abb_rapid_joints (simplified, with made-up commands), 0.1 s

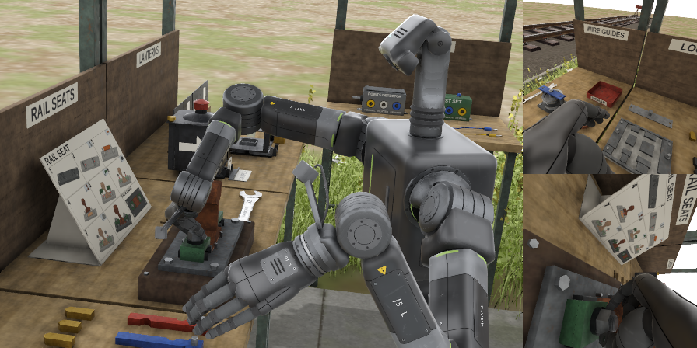R joints 101 28 -117 98 75 -115 104, 427 -266 129, -48 -40 -78, 63 -78 1, 15, tips 9 25 124, 16 66 124, 6 45 62, -10 43 56, -22 42 51. L joints 22 53 30 120 68 -97 57, 418 404 319, 32 -56 -77, -87 -50 0, 96, tips 15 12 123, 21 -106 124, 4 -106 125, -13 -107 122, -28 -104 102. Torso joints 296. Base. Camera 521 1282 794, -15 -94 -31, -99 13 6
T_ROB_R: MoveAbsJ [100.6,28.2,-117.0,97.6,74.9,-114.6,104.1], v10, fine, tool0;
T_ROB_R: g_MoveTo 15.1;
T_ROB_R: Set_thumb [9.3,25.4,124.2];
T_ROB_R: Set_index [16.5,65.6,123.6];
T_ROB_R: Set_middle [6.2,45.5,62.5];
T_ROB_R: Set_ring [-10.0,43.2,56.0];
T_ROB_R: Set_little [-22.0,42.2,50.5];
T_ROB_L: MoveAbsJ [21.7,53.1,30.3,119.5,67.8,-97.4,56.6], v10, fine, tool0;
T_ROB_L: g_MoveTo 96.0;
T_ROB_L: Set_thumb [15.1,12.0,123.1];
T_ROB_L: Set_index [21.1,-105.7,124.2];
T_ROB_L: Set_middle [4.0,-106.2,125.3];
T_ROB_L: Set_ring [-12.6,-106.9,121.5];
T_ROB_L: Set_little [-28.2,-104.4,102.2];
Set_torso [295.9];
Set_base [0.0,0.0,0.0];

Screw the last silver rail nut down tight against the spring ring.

T_ROB_R: MoveAbsJ [100.3,27.9,-116.4,95.8,76.3,-115.1,104.0], v80, fine, tool0;
T_ROB_R: g_MoveTo 0.9;
T_ROB_R: Set_thumb [15.5,40.4,121.2];
T_ROB_R: Set_index [17.4,53.7,120.7];
T_ROB_R: Set_middle [6.3,45.5,62.4];
T_ROB_R: Set_ring [-10.1,43.0,55.9];
T_ROB_R: Set_little [-21.7,42.2,50.5];
Set_base [0.0,0.1,0.0];
